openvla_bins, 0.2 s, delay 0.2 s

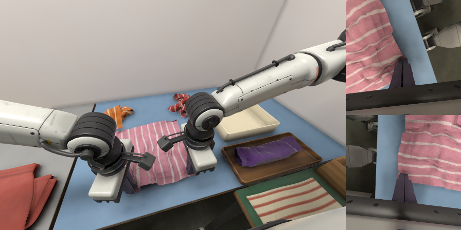R 59 185 422, 0 74 67, -24 -65 72, 0. L -131 226 383, 1 75 67, -2 67 -75, 2. Base. Head -15 42. Camera 438, 0 -74 -67

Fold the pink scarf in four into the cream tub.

127 126 129 128 128 128 10 128 128 128 128 128 128 8 128 128 128 128 128
